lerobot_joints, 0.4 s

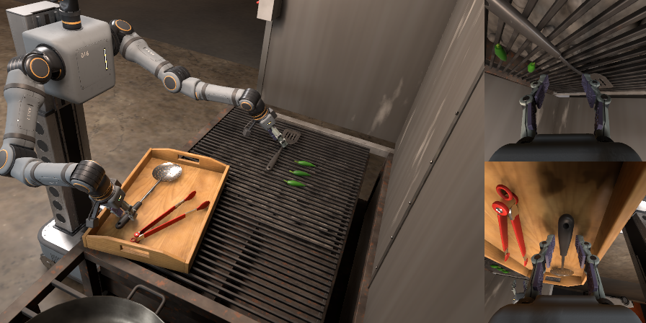R joints 24 43 88 68 -106 -90, 515 -352 34, 8 43 -90, -99 -10 -14, 38. L joints 64 -3 35 -25 -67 56, 797 261 65, 53 35 -78, -72 67 -19, 62. Torso joints 676. Camera 1083 -987 869, -26 76 -59, 91 40 11
{"right_j1.pos": 23.9, "right_j2.pos": 42.7, "right_j3.pos": 87.7, "right_j4.pos": 68.4, "right_j5.pos": -105.7, "right_j6.pos": -90.4, "right_grip.pos": 36, "left_j1.pos": 63.9, "left_j2.pos": -3.4, "left_j3.pos": 34.8, "left_j4.pos": -25.2, "left_j5.pos": -67.1, "left_j6.pos": 56.3, "left_grip.pos": 59, "t1.pos": 676.4}

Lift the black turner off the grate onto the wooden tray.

{"right_j1.pos": 23.9, "right_j2.pos": 42.7, "right_j3.pos": 87.6, "right_j4.pos": 68.4, "right_j5.pos": -105.7, "right_j6.pos": -90.5, "right_grip.pos": 36, "left_j1.pos": 62.0, "left_j2.pos": -2.2, "left_j3.pos": 36.5, "left_j4.pos": -27.3, "left_j5.pos": -64.7, "left_j6.pos": 55.2, "left_grip.pos": 59, "t1.pos": 676.4}
